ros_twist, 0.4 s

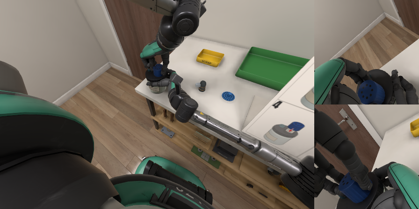R 472 218 69, 17 95 -25, 98 -18 0, 85, tips 15 -5 125, 21 100 126, 4 91 126, -13 91 122, -28 102 104. L 462 199 120, 1 0 -100, -24 -97 0, 32, tips 15 -25 124, 24 -73 125, 6 -71 125, -10 -43 56, -22 -42 51. Base. Head 26 46. Camera 166 35 394, 45 30 -84, 42 -90 -10

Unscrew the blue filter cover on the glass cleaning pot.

right_twist: {linear: {x: 0.000, y: 0.000, z: 0.000}, angular: {x: 0.00, y: 0.00, z: 0.00}}
right_gripper: {position: 0.070}
right_thumb: {thumb_x: 0.000, thumb_y: 0.000, thumb_z: 0.000}
right_index: {index_x: 0.000, index_y: 0.000, index_z: 0.000}
right_middle: {middle_x: 0.000, middle_y: 0.000, middle_z: 0.000}
right_ring: {ring_x: 0.002, ring_y: -0.014, ring_z: 0.000}
right_little: {little_x: 0.000, little_y: 0.000, little_z: 0.000}
left_twist: {linear: {x: -0.001, y: 0.001, z: 0.003}, angular: {x: 0.01, y: 0.01, z: 0.01}}
left_gripper: {position: 0.020}
left_thumb: {thumb_x: -0.018, thumb_y: 0.107, thumb_z: 0.053}
left_index: {index_x: 0.007, index_y: -0.058, index_z: 0.016}
left_middle: {middle_x: 0.001, middle_y: -0.053, middle_z: 0.022}
left_ring: {ring_x: 0.000, ring_y: 0.000, ring_z: 0.000}
left_little: {little_x: 0.000, little_y: 0.000, little_z: 0.000}
cmd_vel: {linear: {x: 0.000, y: 0.000}, angular: {z: 0.000}}
head: {pan: 0.00, tilt: 0.00}
